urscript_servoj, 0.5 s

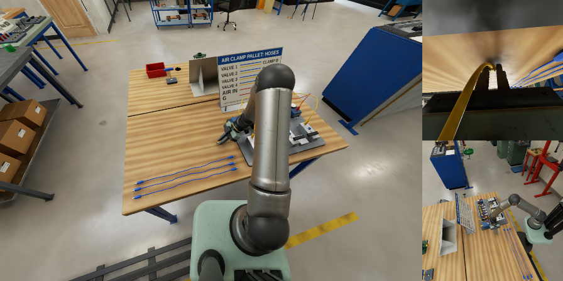R joints 3 48 -4 107 51 59 26, 487 96 19, -20 65 -73, -95 -30 -1, 14. Torso joints 593. Base. Head 0 55. Camera 5 150 714, 57 0 -82, 0 -100 0
servoj([0.0484, 0.8333, -0.0657, 1.8677, 0.8932, 1.0249, 0.4492])
rq_move(224)
set_torso([0.593])
set_base([0.000, 0.000, 0.0000])
set_head([0.0012, 0.9580])

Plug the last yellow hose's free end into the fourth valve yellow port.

servoj([-0.0085, 0.7228, -0.1589, 1.7624, 0.6582, 1.1415, 0.5360])
rq_move(255)
